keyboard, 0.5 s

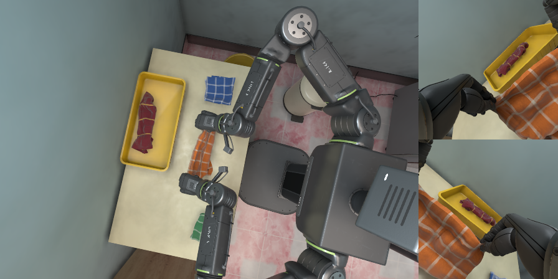R -24 842 112, -10 100 3, -96 -10 26, 0, tips 12 32 105, 18 41 105, 4 42 106, -11 38 102, -23 40 92. L -72 841 -71, -9 100 3, 96 10 -26, 0, tips 13 -36 105, 19 -44 106, 6 -42 105, -10 -38 102, -23 -40 92. Base. Camera 995, 0 100 8, 100 0 0

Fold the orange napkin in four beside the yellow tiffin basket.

R> a23 r41 w7 j2 L> a24 r41 w7 i1 j2
